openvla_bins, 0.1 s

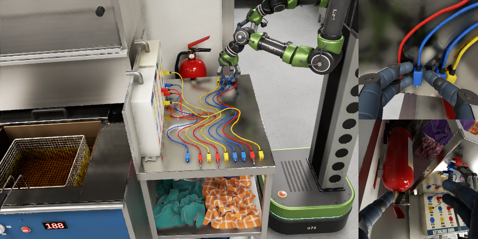R 304 -407 1720, -55 80 24, 42 52 -75, 71, tips 0 -45 145, 12 44 147, -12 44 147. L 237 -196 1653, 12 69 71, -99 9 9, 15, tips 0 17 145, 12 -16 147, -12 -15 146. Base. Camera 878, -9 -80 -60

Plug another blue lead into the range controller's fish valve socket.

128 128 128 128 128 128 145 128 128 128 128 128 128 128 128 128 128 128 128 128 128 128 33 128 128 128 128 128 128 128 128 128 128 128 128
